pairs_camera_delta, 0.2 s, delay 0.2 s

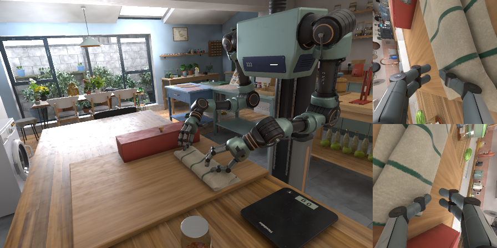R -11 96 929, -33 79 -52, -30 -61 -73, 14, tips 0 -15 145, 12 16 146, -12 15 147. L 91 150 754, -79 55 27, 61 77 20, 15, tips 0 17 146, 12 -16 147, -12 -16 147. Base. Camera 463, -6 -95 -31

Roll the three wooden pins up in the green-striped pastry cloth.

R: position x=+64 y=-14 z=+31 rotation rx=-0.1 ry=-2.0 rz=-0.8 grip=+1 thumb thumb_x=+0 thumb_y=-2 thumb_z=+0 index index_x=+0 index_y=+1 index_z=+0 middle middle_x=+0 middle_y=+0 middle_z=+0 | L: position x=+64 y=-15 z=+31 rotation rx=+0.0 ry=+2.5 rz=+0.9 grip=+1 thumb thumb_x=+0 thumb_y=+0 thumb_z=+0 middle middle_x=+0 middle_y=-1 middle_z=+0 | base forward=+0 left=+0 turn_left=+0.0
